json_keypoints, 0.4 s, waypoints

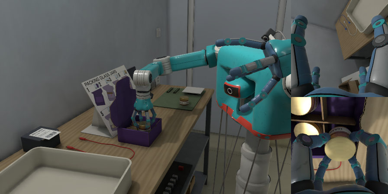R 477 -140 92, 1 1 -100, -22 98 1, 48, tips 0 -30 123, 32 0 123, 0 32 123, -30 0 123. L 367 432 447, 89 -27 -37, -39 -86 -32, 126, tips 0 73 123, 73 0 123, 0 -73 123, -73 0 123. Base. Camera 629 925 584, -14 -94 -32, -99 16 -3
{"right": {"points": [476.5, -141.4, 211.5, 484.7, -173.7, 91.3, 470.0, -106.9, 91.8], "thumb": [0.0, -30.2, 122.9], "index": [31.7, 0.0, 123.0], "middle": [0.0, 31.6, 123.0], "ring": [-30.1, 0.0, 122.9]}, "left": {"points": [260.4, 463.9, 491.4, 338.8, 368.9, 423.9, 395.8, 494.9, 470.8], "thumb": [0.0, 72.7, 123.1], "index": [72.8, 0.0, 123.1], "middle": [0.0, -72.8, 123.1], "ring": [-72.8, 0.0, 123.1]}, "base": [0.0, 0.0, 0.000]}

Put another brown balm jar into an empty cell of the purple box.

{"right": {"points": [478.3, -152.1, 178.1, 484.5, -177.1, 57.9, 473.4, -124.8, 58.3], "thumb": [0.0, -18.5, 119.0], "index": [14.1, 0.0, 117.0], "middle": [2.0, 14.6, 117.0], "ring": [-13.8, 0.0, 117.2]}, "left": {"points": [260.0, 464.0, 491.5, 338.5, 369.0, 424.0, 395.4, 495.1, 470.9]}, "base": [-0.3, 0.0, 0.000]}
